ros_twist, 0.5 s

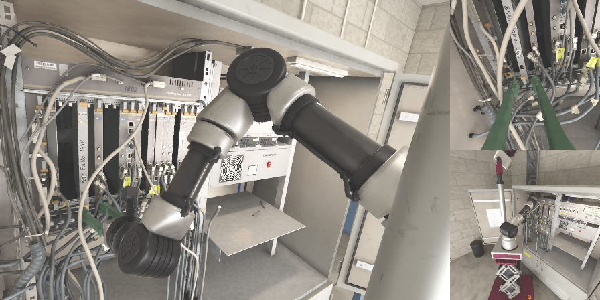R 252 636 1090, 57 80 -18, 82 -58 0, 29. Camera -212 284 1402, 96 13 -24, 16 -98 12

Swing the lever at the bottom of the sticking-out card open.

twist: {linear: {x: 0.013, y: 0.021, z: -0.004}, angular: {x: 0.00, y: 0.00, z: 0.00}}
gripper: {position: 0.029}
